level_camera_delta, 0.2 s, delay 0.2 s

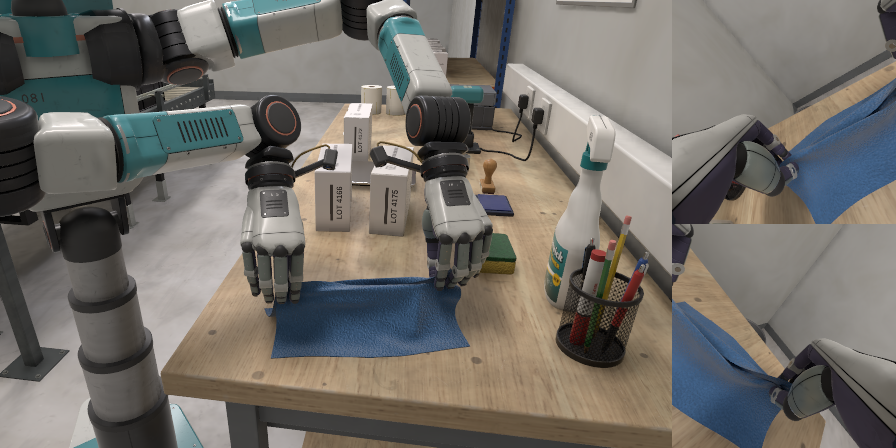R -62 350 545, 0 100 -3, 16 -3 -99, 0, tips 21 42 121, 21 57 122, 4 55 123, -12 56 119, -28 57 107. L 145 350 577, 0 100 -1, -16 1 99, 0, tips 21 -42 121, 21 -58 122, 4 -55 123, -13 -56 119, -28 -57 107. Camera 1319, 0 42 91, 100 0 0

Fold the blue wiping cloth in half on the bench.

R506486495498496499500t500503499i500498500m500500500r500500500l500500500 L508487504499495499500t500497499i500502500m500500500r500500500l500500500
